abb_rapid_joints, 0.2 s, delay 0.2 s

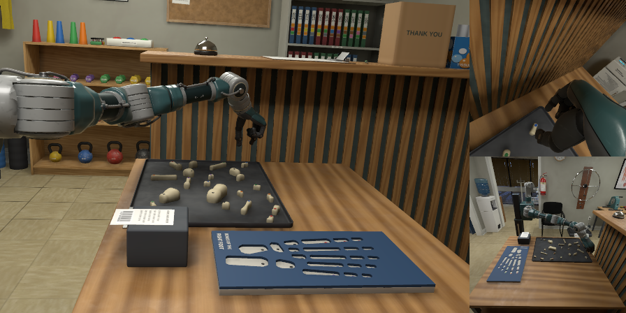R joints 82 19 73 48 -59 -62 -1, 630 -640 90, 18 10 -98, 47 -88 0, 20, tips 15 22 124, 15 72 125, 6 43 74, -10 40 66, -21 39 60. Torso joints 555. Base. Camera -770 -388 413, 96 -15 -26, -14 -99 6
MoveAbsJ [82.3,18.9,73.3,47.7,-59.3,-62.1,-0.6], vmax, fine, tool0;
g_MoveTo 20.1;
Set_thumb [14.7,22.4,124.5];
Set_index [15.1,71.6,125.0];
Set_middle [6.3,43.5,74.0];
Set_ring [-9.7,40.4,66.1];
Set_little [-20.9,39.3,59.7];
Set_torso [554.9];
Set_base [0.0,0.0,0.0];

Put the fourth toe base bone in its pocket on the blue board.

MoveAbsJ [83.1,18.9,72.7,47.7,-59.6,-62.8,-0.5], vmax, fine, tool0;
g_MoveTo 20.2;
Set_thumb [14.7,22.1,124.5];
Set_index [15.0,71.7,125.0];
Set_middle [6.3,43.5,74.1];
Set_ring [-9.8,40.4,65.4];
Set_little [-20.6,39.3,59.8];
Set_torso [511.1];
Set_base [0.1,0.0,0.0];
